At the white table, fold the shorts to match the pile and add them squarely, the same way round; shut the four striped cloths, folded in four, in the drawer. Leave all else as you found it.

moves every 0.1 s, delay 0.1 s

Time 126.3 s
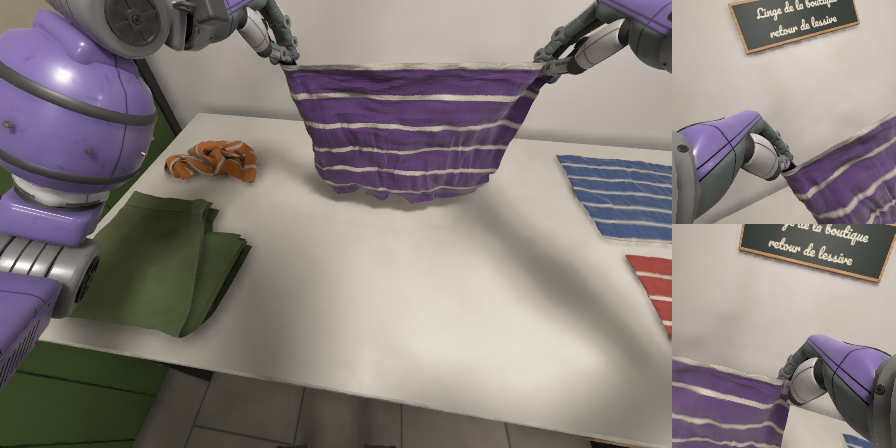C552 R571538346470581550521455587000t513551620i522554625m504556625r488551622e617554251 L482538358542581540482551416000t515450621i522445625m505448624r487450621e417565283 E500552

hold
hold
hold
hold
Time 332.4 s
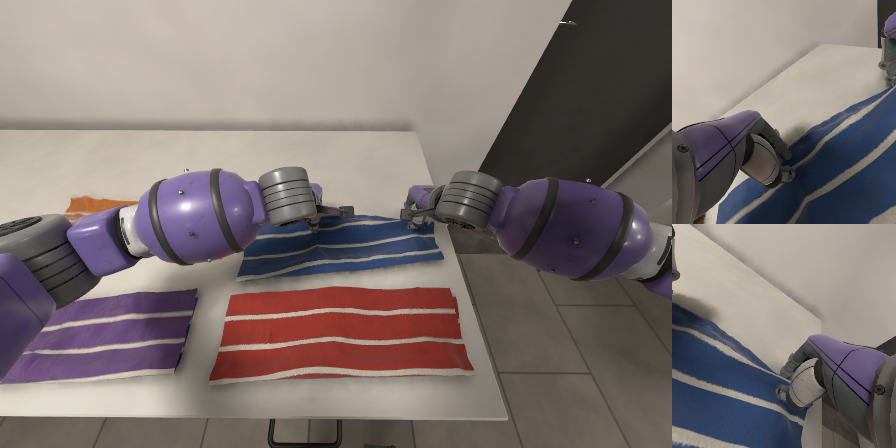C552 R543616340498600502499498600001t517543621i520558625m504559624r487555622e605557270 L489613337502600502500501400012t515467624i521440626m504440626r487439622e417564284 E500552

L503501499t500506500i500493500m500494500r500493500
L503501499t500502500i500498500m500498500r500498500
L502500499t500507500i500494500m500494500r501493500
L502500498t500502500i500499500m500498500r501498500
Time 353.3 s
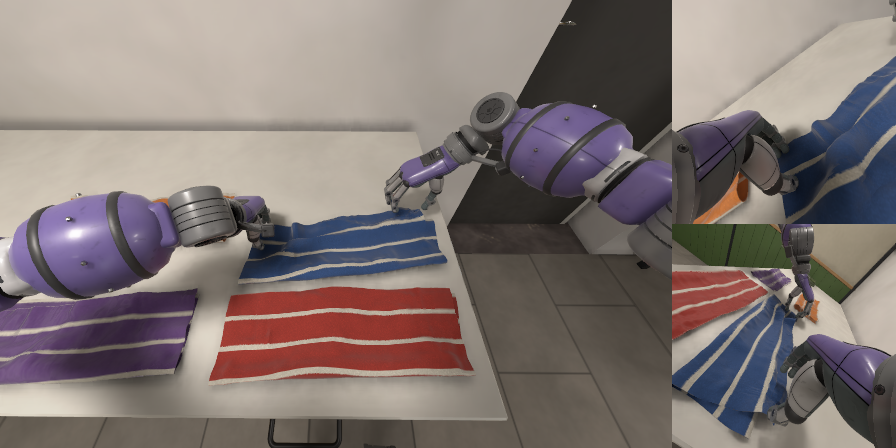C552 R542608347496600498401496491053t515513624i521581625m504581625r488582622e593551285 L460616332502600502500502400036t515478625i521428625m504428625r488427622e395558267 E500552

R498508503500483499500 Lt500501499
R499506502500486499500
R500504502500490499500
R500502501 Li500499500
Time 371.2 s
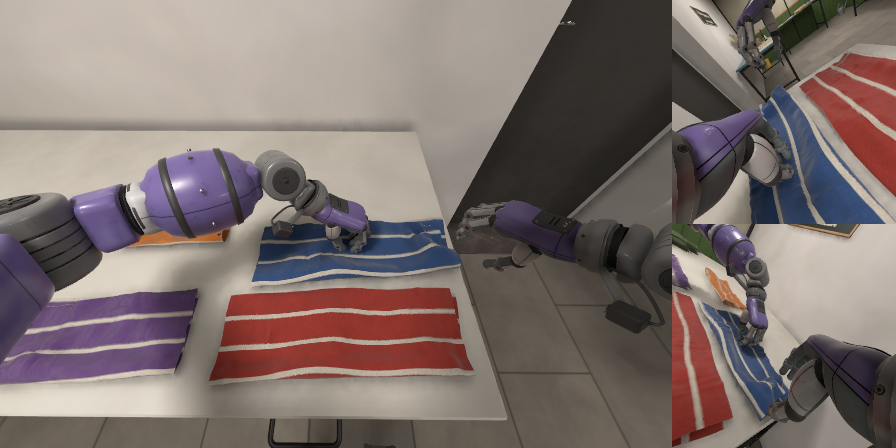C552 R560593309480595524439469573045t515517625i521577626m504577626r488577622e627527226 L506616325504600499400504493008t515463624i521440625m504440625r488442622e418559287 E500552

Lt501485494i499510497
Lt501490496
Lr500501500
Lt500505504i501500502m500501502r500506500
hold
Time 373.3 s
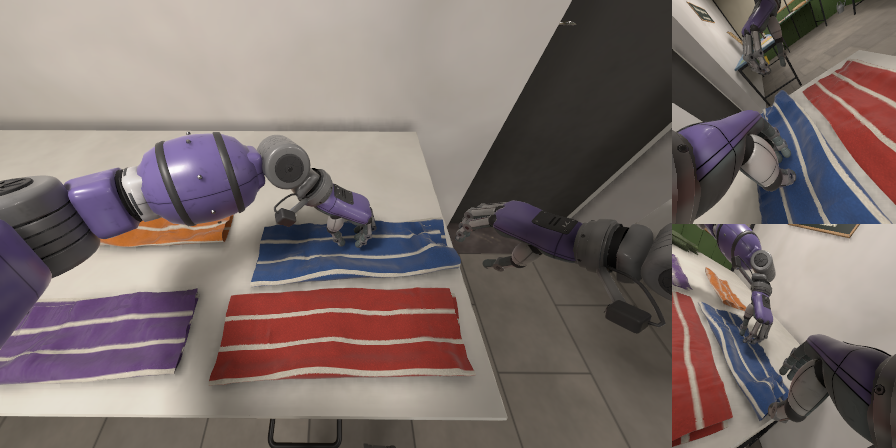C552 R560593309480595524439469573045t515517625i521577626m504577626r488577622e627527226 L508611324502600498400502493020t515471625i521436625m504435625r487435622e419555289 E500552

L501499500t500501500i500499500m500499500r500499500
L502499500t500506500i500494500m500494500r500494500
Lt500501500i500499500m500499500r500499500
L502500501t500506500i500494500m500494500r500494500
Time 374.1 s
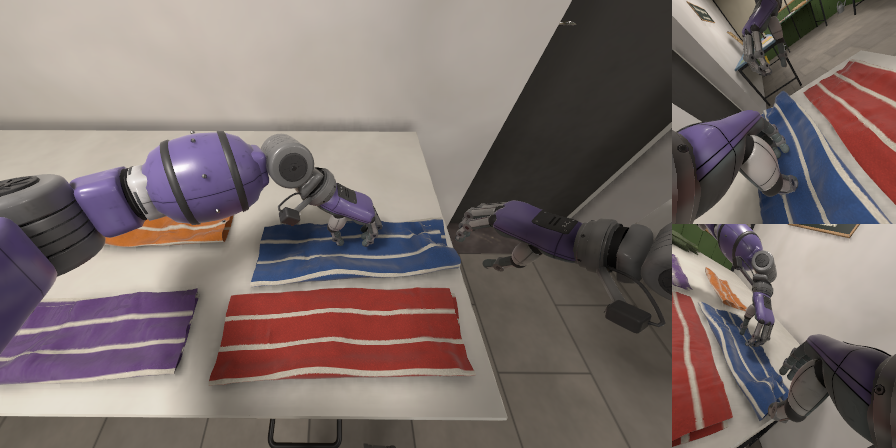C552 R560593309480595524439469573045t515517625i521577626m504577626r488577622e627527226 L509610325502600498400502493038t515479625i521427625m504426625r487426622e420555290 E500552

Lt500501500i500499500m501500500r500499500
L502499500t501506500i500494500m500494500r500494500
L502500500t501501500i499500500m500499500r500499500
L502500500t500506500i500495500m500494500r500494500
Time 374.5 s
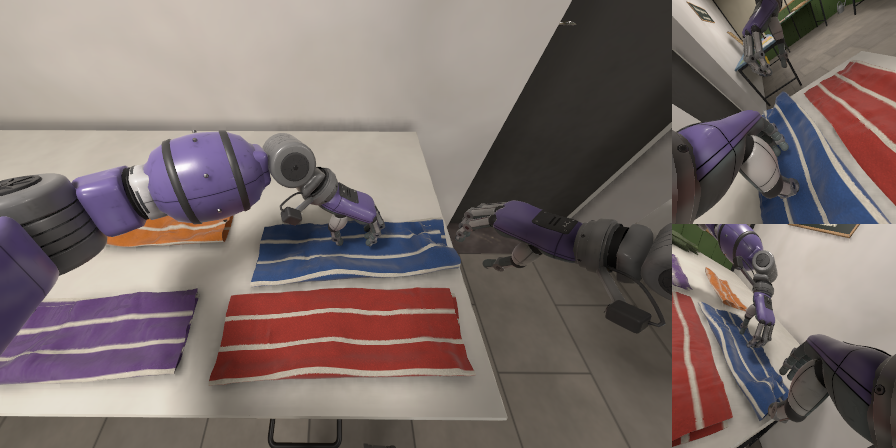C552 R560593309480595524439469573045t515517625i521577626m504577626r488577622e627527226 L510610325502600498400502493046t515483625i521422625m504422625r487422621e421555290 E500552

Lt500501500i500499500m500499500r500499500
L501500500t500506500i500494500m500494500r500494500
L502502500t500511500i500490500m500490500r500490500
L501505500t500513500i500488500m500488500r500488500
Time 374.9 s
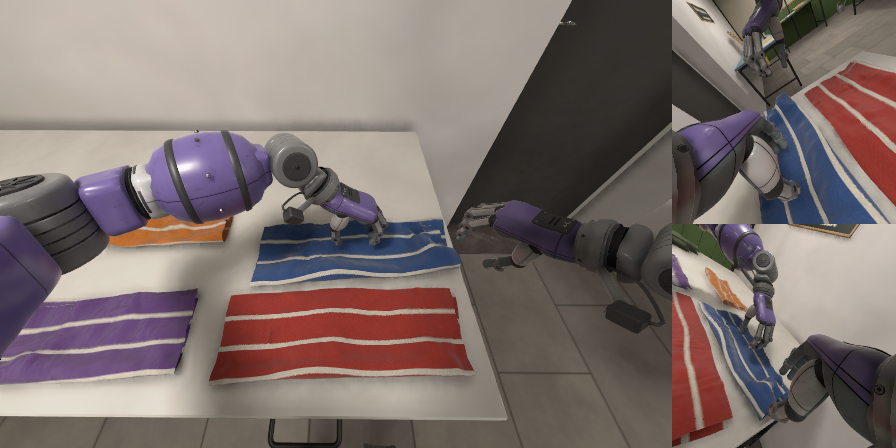C552 R560593309480595524439469573045t515517625i521577626m504577626r488577622e627527226 L511610325502600498400502493054t515488625i521418625m504418625r487417622e421555290 E500552

L500509500
L500507500i500496500
L500503500
hold
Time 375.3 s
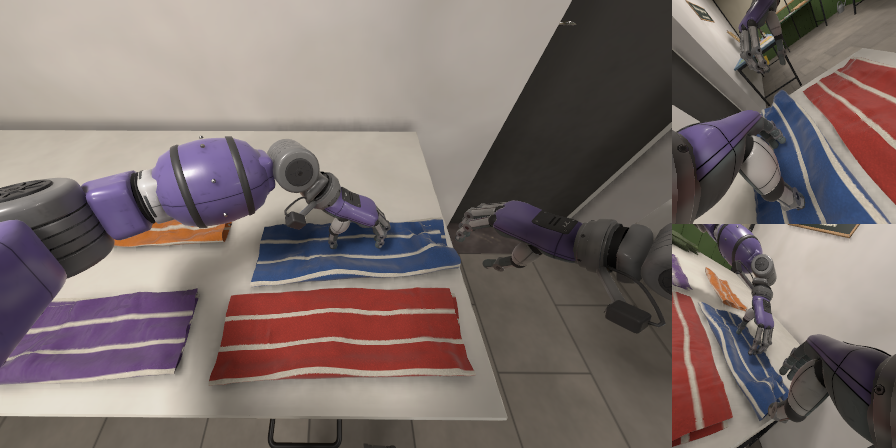C552 R560593309480595524439469573045t515517625i521577626m504577626r488577622e627527226 L511613325502600498400502493079t515500625i521406626m504406625r487406622e422556290 E500552

hold
L500502500
L500505500
L500508500
L500509500500500501500
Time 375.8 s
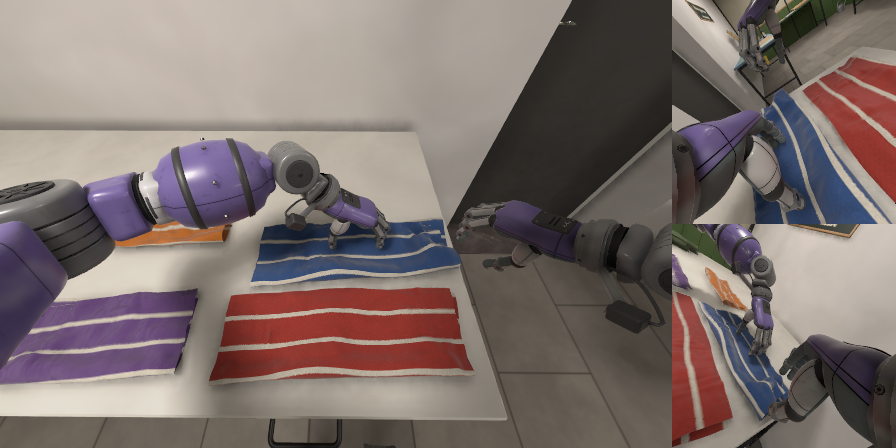C552 R560593309480595524439469573045t515517625i521577626m504577626r488577622e627527226 L511614325502600498400502493080t515501625i521406626m504406625r487406622e422557290 E500552

L500508500
L500505500
L500504500
Lm500499500
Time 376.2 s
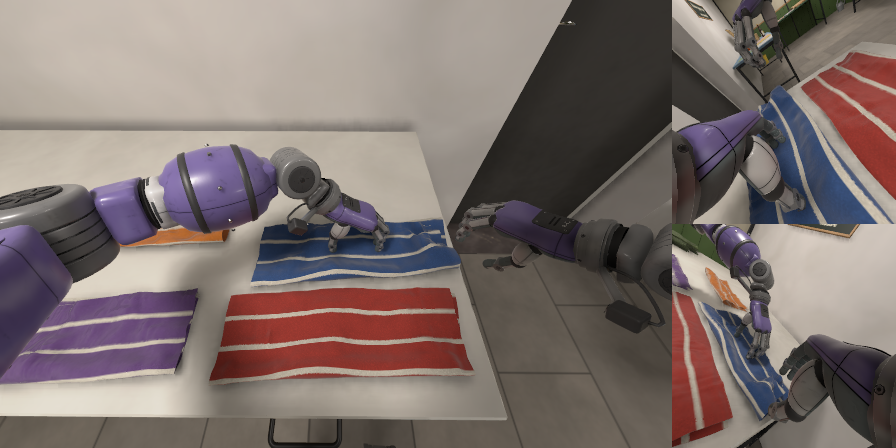C552 R560593309480595524439469573045t515517625i521577626m504577626r488577622e627527226 L511616325501600498400501493080t515501625i521406626m504406625r487406622e423558290 E500552

hold
Lt500499500
L499504500500500500500t500498500i500501500m500500501r500501500
Lt500493501i500503501m500502501r500506500
L499505500t500486501i500507501m500505500
Lt500481501i500509501m500506500
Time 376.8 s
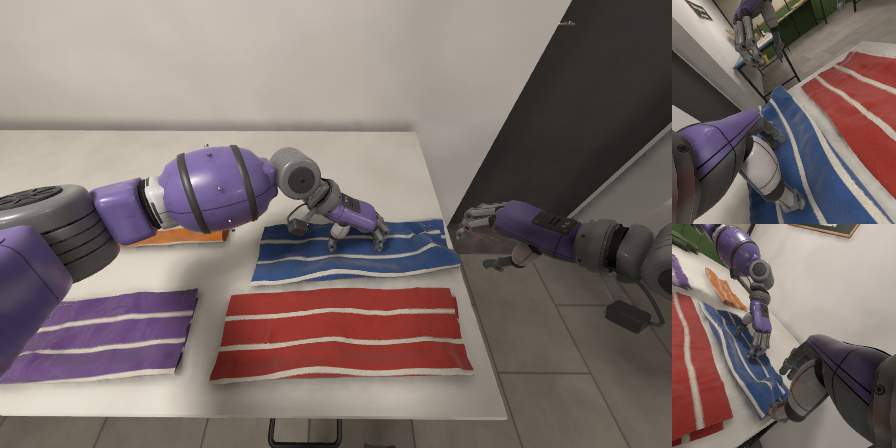C552 R560593309480595524439469573045t515517625i521577626m504577626r488577622e627527226 L511616325502600499400501493078t515500625i521408626m504407625r487409622e423558290 E500552

hold
Lt501484500i500507500m500505500r500502500
Lt501486499i500506499m500504500r500503500
Lt501487499i500507499m500505500r500505500
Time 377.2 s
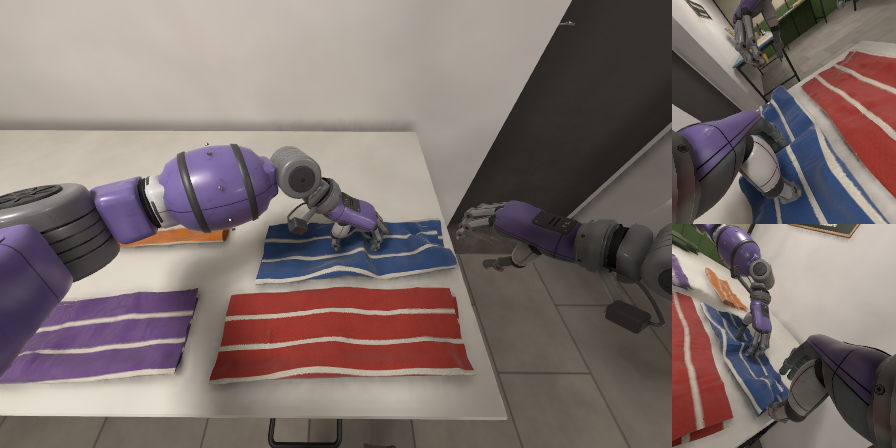C552 R560593309480595524439469573045t515517625i521577626m504577626r488577622e627527226 L511616325501600499400501493059t515488625i521415626m504414625r487412622e423558290 E500552

Lt501487498i500508499m500507500r500507500
Lt501489498i500509499m500509499r500510500
Lt501493499m500508500r500510500
Lt501498500i500504500m500504500r500506500
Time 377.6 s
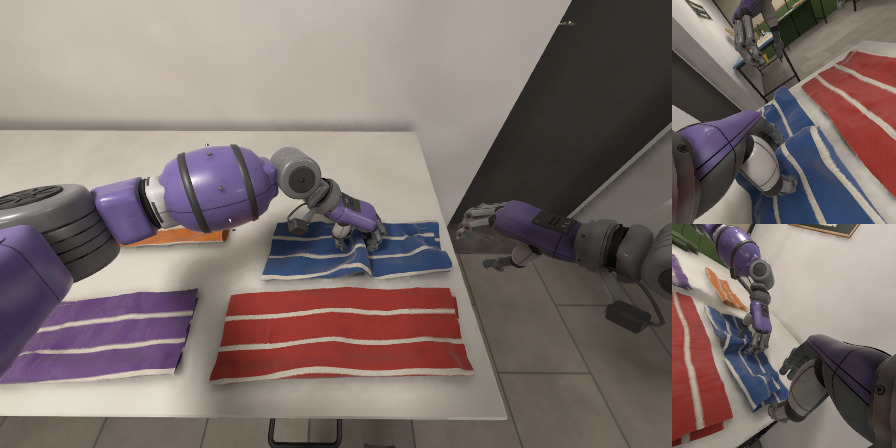C552 R560593309480595524439469573045t515517625i521577626m504577626r488577622e627527226 L511616325501600499400501493038t515476623i521423625m505422625r487422622e423558290 E500552

L499505499t500504500i500499500m500499500r500499500
Lt500509501i500495500m499496500r500494500
Lt500511501i500494500m499495500r500494500
Lt500512502i500494501m500495501r500496500
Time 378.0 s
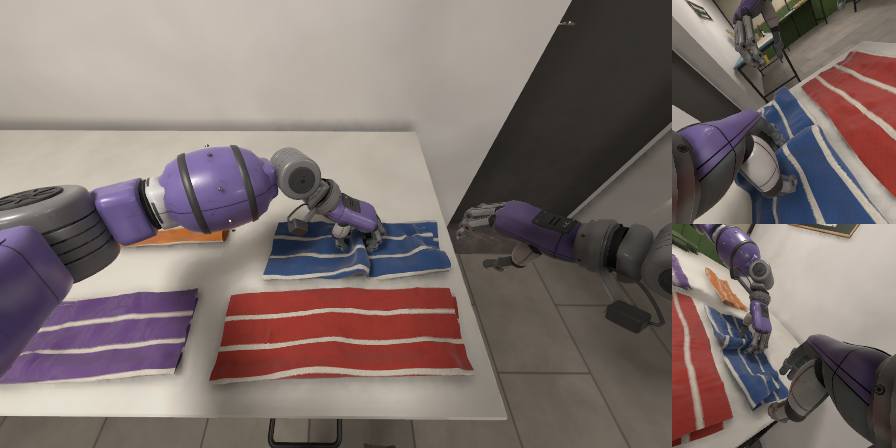C552 R560593309480595524439469573045t515517625i521577626m504577626r488577622e627527226 L511616325502600499400502493040t515478623i521423625m504422624r487422622e423558290 E500552

Lt500512501
Lt501512501i500497500m500498501
Lt501511501i500498500
Lt501507501i500499500m500501501r500501500
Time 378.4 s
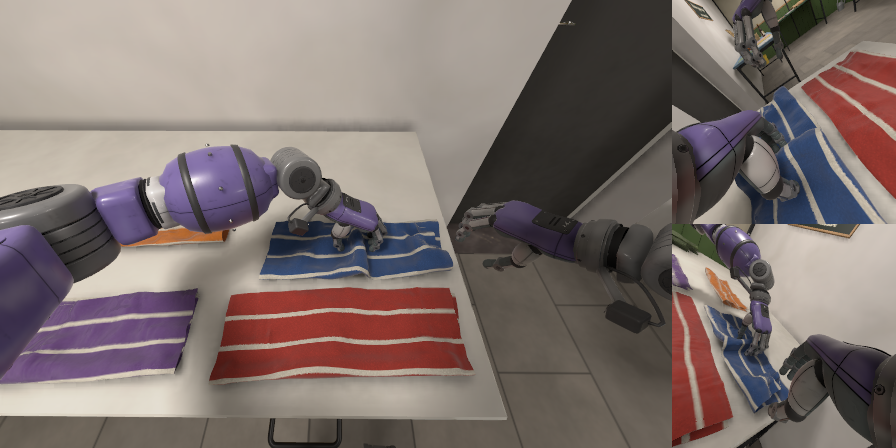C552 R560593309480595524439469573045t515517625i521577626m504577626r488577622e627527226 L511616325501600499400501493052t514486624i521419625m504419625r487419622e423558290 E500552

Lt501501500m500500501r500502500
Lt501491499i500505499m500502499r500505500
Lt501483498i500509499m500504499
Lt502480497i500509499m500505499
Lt502485498i500506500m500505500r500503500
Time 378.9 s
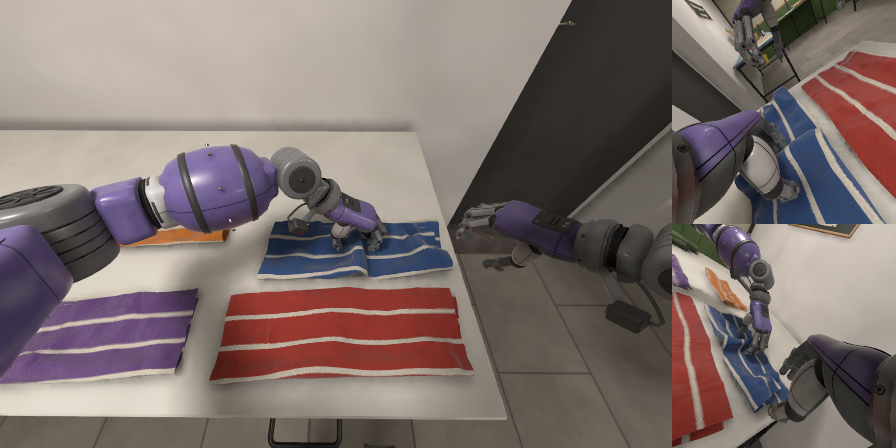C552 R560593309480595524439469573045t515517625i521577626m504577626r488577622e627527226 L511616325501600499400501493047t514484624i521423625m504421625r487423622e423558290 E500552

Lt501494499i500504500m500504500r500505500
Lt500501501m500504500r500505500
Lt499503501i500501500r500504500
Lt499504501r500503500
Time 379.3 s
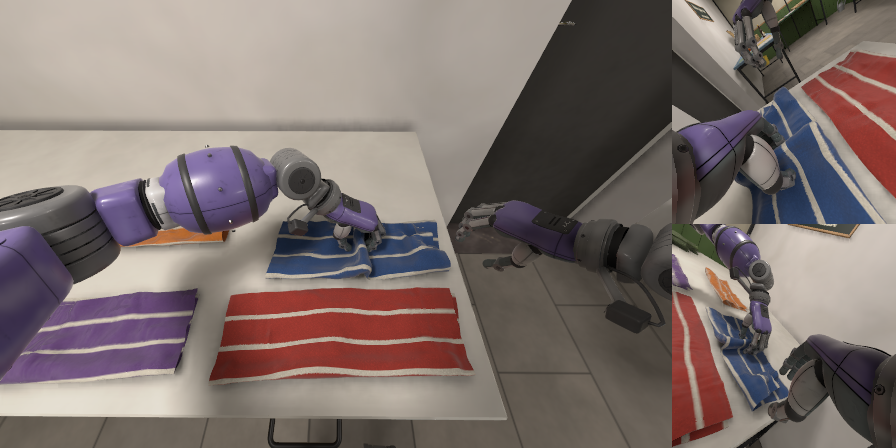C552 R560593309480595524439469573045t515517625i521577626m504577626r488577622e627527226 L511617325502600499400502493028t516470622i521428625m504426624r487428622e423558290 E500552

Lm500501501r500503500
Lt500505502r500501500
Lt500508502i500497501m500499501r500496500
Lt500512502i500495501m500496501r500491500
Lt500513501i500494500m500495500r500491500
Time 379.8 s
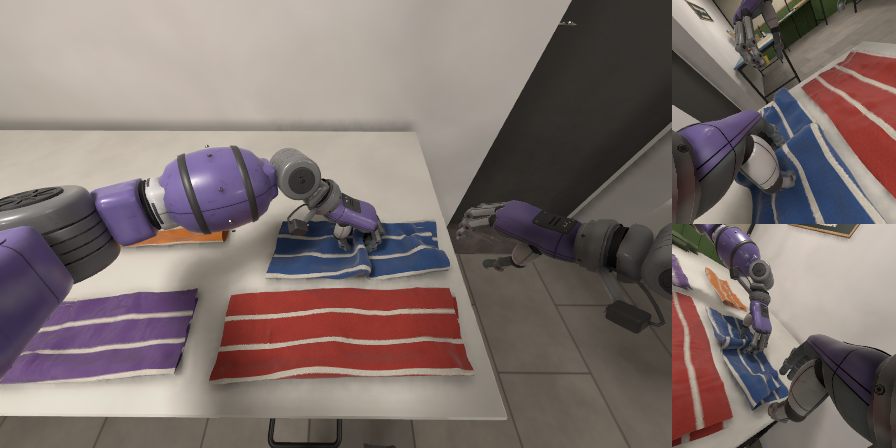C552 R560593309480595524439469573045t515517625i521577626m504577626r488577622e627527226 L511616325502600499400502493029t515472623i521428625m504427625r487430622e423558290 E500552

Lt500513501i500495500
Lt500513500i500496500m500497500
Lt500512501m500498501
Lt500511501m500498501
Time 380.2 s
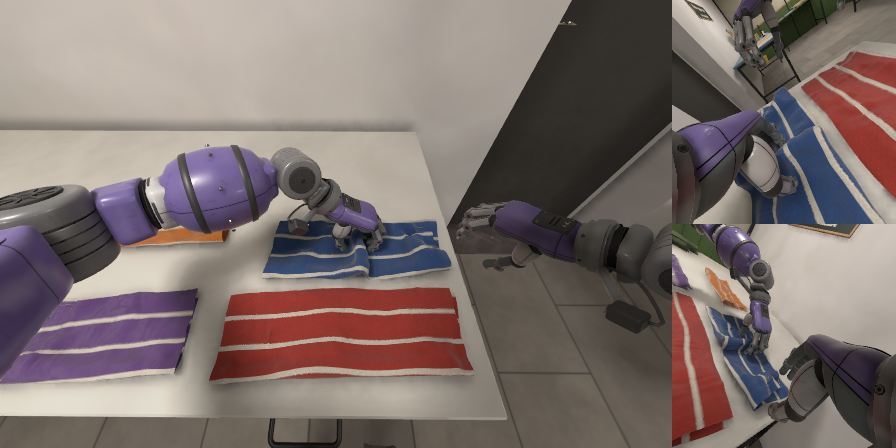C552 R560593309480595524439469573045t515517625i521577626m504577626r488577622e627527226 L511616325501600499400501493043t515480624i521422625m504422625r487422622e423558290 E500552

Lt500501500i500500501m500499500r500504500
Lt501491500i500504500m500501500r500505500
Lt501484498i500508499m500503499
Lt502481497i500510498m500505499
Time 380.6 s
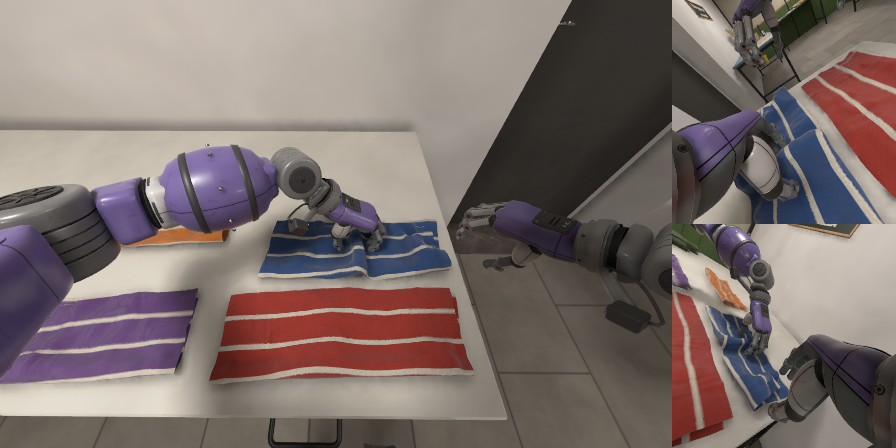C552 R560593309480595524439469573045t515517625i521577626m504577626r488577622e627527226 L511616325501600499400501493047t515484624i521421626m504422625r487425622e423558290 E500552

Lt502484497i500509499m500505500r500502500
Lt501490498i500508499m500505500r500504500
Lt500494499i500507499m500504500r500505500
Lt500495499i500507499m500504500r500505500
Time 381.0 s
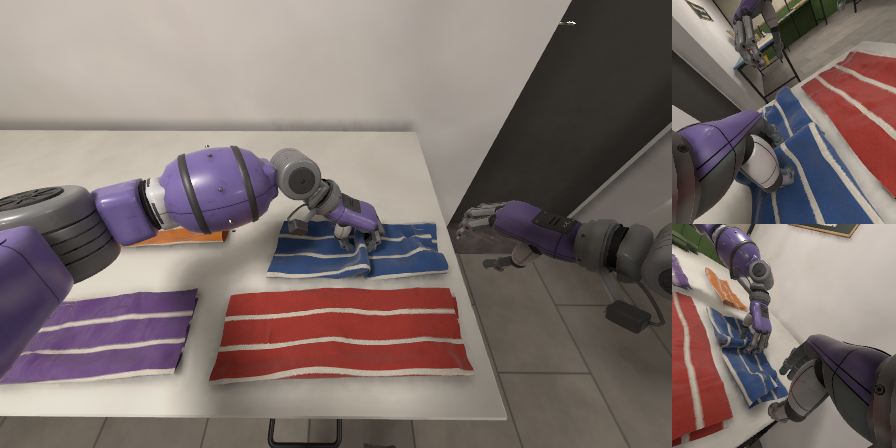C552 R560593309480595524439469573045t515517625i521577626m504577626r488577622e627527226 L511617325502600499400502493020t516464621i521431624m504429624r487428622e423558290 E500552

Lr500504500
L499503500t500496499i500505499m500503500r500503500
Lt500496500i500505500m500503501r500503500
hold
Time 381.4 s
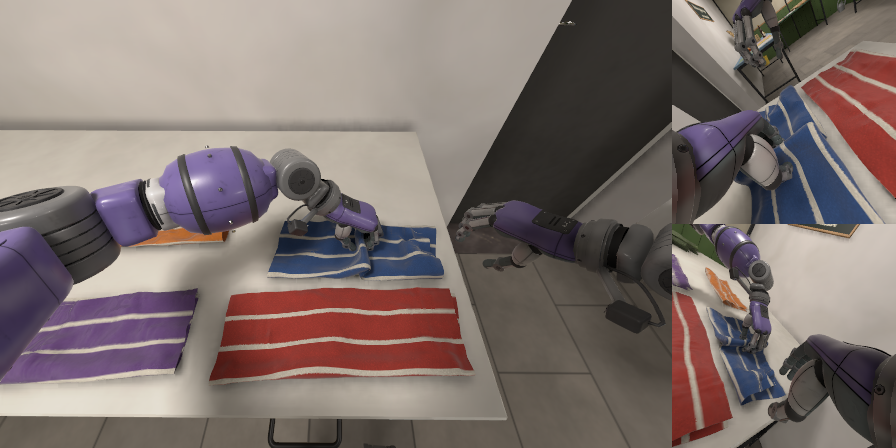C552 R560593309480595524439469573045t515517625i521577626m504577626r488577622e627527226 L511617325502600499400502493010t516460620i521436623m504433623r487434622e423558290 E500552

L498502499t500497499i500504499m500502500r500503500
Lt500496499i499505499m500503500r500504500
Lt500496499m500503500
hold
